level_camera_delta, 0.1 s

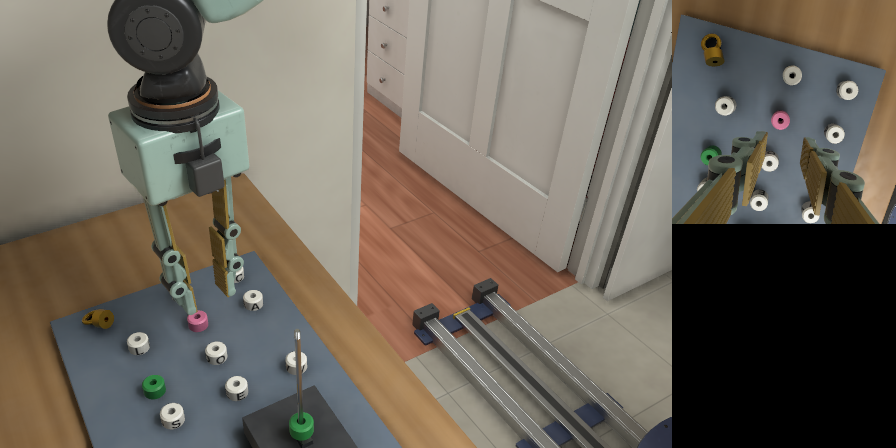R -160 585 638, 1 100 -1, 80 -1 60, 41. Base. Camera 1526, 0 61 79, 100 0 0

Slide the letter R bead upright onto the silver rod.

R471504540501496501500 B500500500
